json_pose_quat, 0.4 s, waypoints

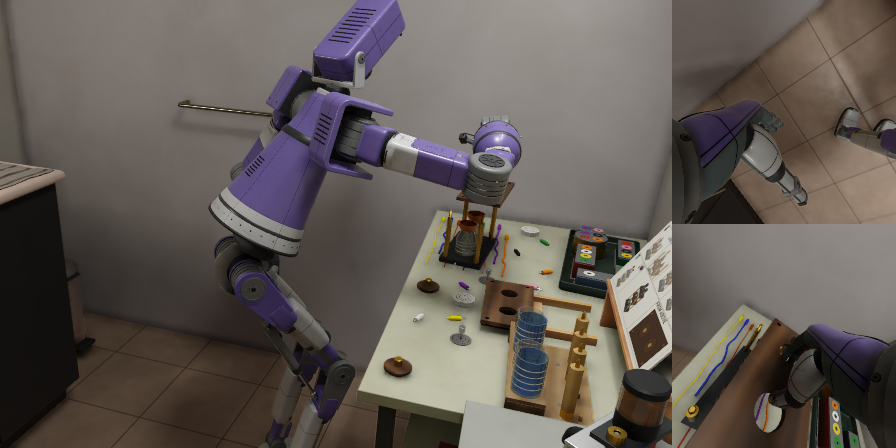R 529 -115 978, 0 0 -100, 73 68 0, 48, tips 15 14 124, 23 77 125, 7 78 125, -10 42 57. L 17 366 485, -53 -60 -59, -30 -52 80, 96, tips 15 12 123, 21 -106 124, 4 -106 125, -13 -107 122. Base. Camera -553 -1482 1512, 38 85 -37, 92 -39 5
{"right": {"position": [0.529, -0.115, 0.978], "rotation": [0.001, 0.401, 0.916, 0.000], "gripper": 0.048, "thumb": [0.015, 0.014, 0.124], "index": [0.023, 0.077, 0.125], "middle": [0.007, 0.078, 0.125], "ring": [-0.010, 0.042, 0.057]}, "left": {"position": [0.017, 0.366, 0.485], "rotation": [0.412, 0.852, -0.266, -0.183], "gripper": 0.096, "thumb": [0.015, 0.012, 0.123], "index": [0.021, -0.106, 0.124], "middle": [0.004, -0.106, 0.125], "ring": [-0.013, -0.107, 0.122]}, "base": [0.000, 0.000, 0.000]}

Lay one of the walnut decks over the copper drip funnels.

{"right": {"position": [0.530, -0.071, 0.952], "rotation": [0.000, 0.408, 0.913, 0.003], "gripper": 0.034, "thumb": [0.017, 0.044, 0.117], "index": [0.022, 0.061, 0.122], "middle": [0.006, 0.063, 0.121], "ring": [-0.010, 0.042, 0.056]}, "left": {"position": [0.018, 0.366, 0.485], "rotation": [0.413, 0.851, -0.269, -0.180]}, "base": [0.000, 0.000, -0.001]}
